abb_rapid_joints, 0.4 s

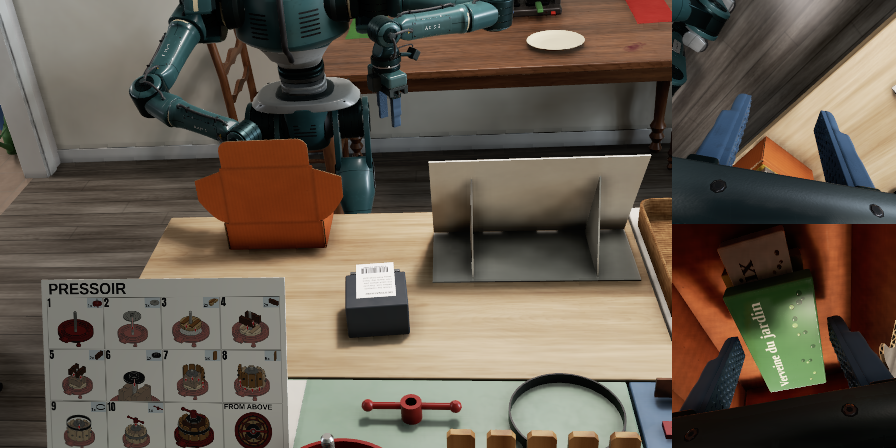R joints 65 19 -85 80 74 -71 -29, 480 -8 48, 0 24 -97, -100 1 0, 69. L joints 80 71 -79 133 89 -94 2, 330 261 213, 0 0 -100, 87 50 0, 53. Torso joints 424. Base. Camera 2100 371 1021, -84 -13 -52, -9 99 -9
T_ROB_R: MoveAbsJ [65.3,18.7,-85.2,80.1,74.2,-70.9,-29.0], vmax, fine, tool0;
T_ROB_R: g_MoveTo 69.1;
T_ROB_L: MoveAbsJ [80.2,70.5,-78.7,132.7,88.9,-93.7,1.9], vmax, fine, tool0;
T_ROB_L: g_MoveTo 53.2;
Set_torso [424.2];
Set_base [0.0,0.0,0.0];

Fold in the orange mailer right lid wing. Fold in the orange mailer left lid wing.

T_ROB_R: MoveAbsJ [66.4,19.2,-85.1,81.5,74.9,-71.7,-28.1], vmax, fine, tool0;
T_ROB_L: MoveAbsJ [80.6,68.3,-78.5,130.9,89.3,-93.9,0.6], vmax, fine, tool0;
T_ROB_L: g_MoveTo 40.2;
Set_torso [425.1];
